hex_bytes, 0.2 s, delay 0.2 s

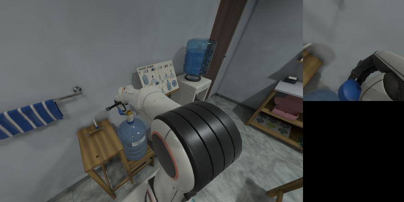R -218 515 574, -1 98 17, -58 -15 80, 48, tips 20 33 176, 34 103 178, 9 102 177, -14 60 80, -31 60 72. Base. Camera 698, 0 60 80, 100 0 0

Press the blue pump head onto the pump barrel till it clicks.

7357F97B67C97F36F8C1B800800800800800800800800800800800800800800800800800800
